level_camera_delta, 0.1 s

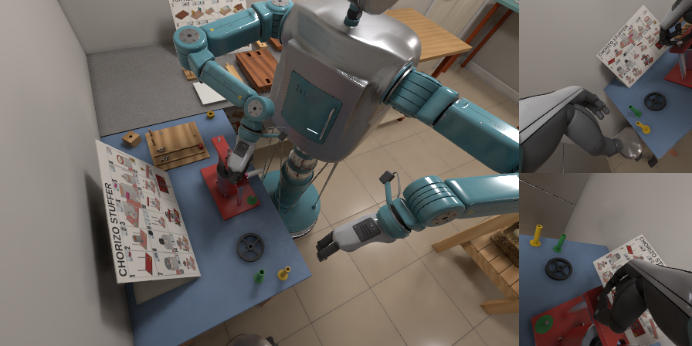R 2 642 407, -1 100 0, -53 0 -85, 3, tips 18 33 107, 19 58 108, 7 45 64. L 230 539 168, 0 100 0, 94 0 35, 52, tips 15 -13 124, 21 -80 125, 4 -80 125. Base. Camera 840, 8 83 55, 99 -10 0

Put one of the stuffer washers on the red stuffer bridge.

R500503500500500500497t500503498i501496498m500500500 L500500500500500500499t500500500i500499500m500499500 B500500500
